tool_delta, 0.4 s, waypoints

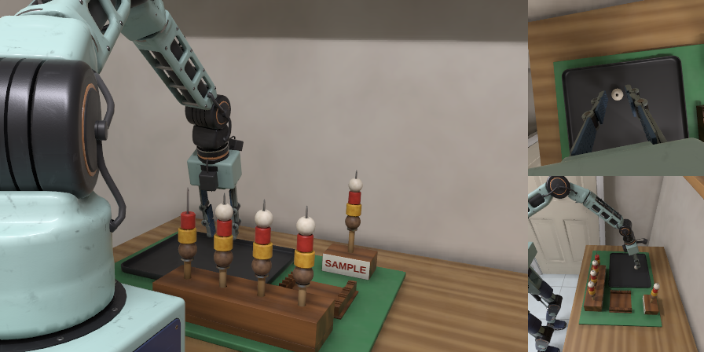R -79 360 1084, 9 94 32, 97 0 -26, 41. Base. Camera 1256, 1 22 98, 100 -3 0

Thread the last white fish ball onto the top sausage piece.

R488499530500500500500 B500500500
